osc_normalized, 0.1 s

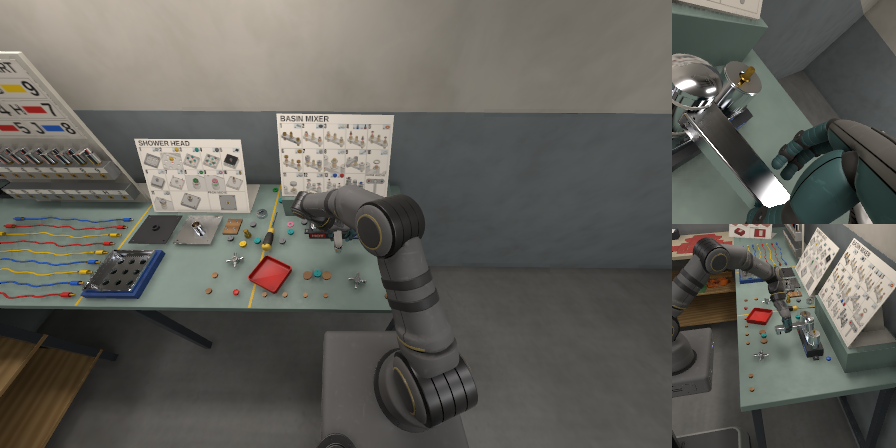R 479 141 898, 0 0 -100, 12 -99 0, 37, tips 14 10 104, 20 60 104, 6 59 104. Base. Head 0 50. Camera 17 160 1526, 64 0 -77, 0 -100 0

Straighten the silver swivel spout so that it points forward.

[0.002, 0.000, 0.025, 0.000, 0.000, 0.000, 0.39, -0.001, 0.011, -0.001, 0.000, 0.000, 0.000, 0.000, 0.000, 0.000, 0.000, 0.000, 0.000, 0.000, 0.000]
